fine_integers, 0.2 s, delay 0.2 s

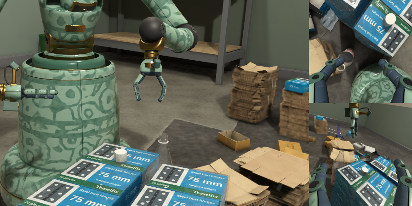R 399 -125 499, 11 99 -9, 93 -7 36, 83, tips 0 -49 96, 0 49 97. L 399 118 473, 28 -11 -95, -24 -97 4, 45, tips 0 30 97, 0 -26 97. Camera 1217 -256 730, -87 41 -29, 41 91 5
39873,-12474,49856,-11685,-15150,-14873,8320,0,-4950,9645,0,4898,9687,39931,11833,47284,30093,-3570,4530,4458,0,2961,9685,0,-2587,9698

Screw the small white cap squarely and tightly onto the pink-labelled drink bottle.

39875,-12475,49851,-11677,-15153,-14881,8320,0,-4950,9645,0,4898,9687,43774,5469,43106,29424,-5031,6468,5037,0,3111,9680,0,-3034,9698
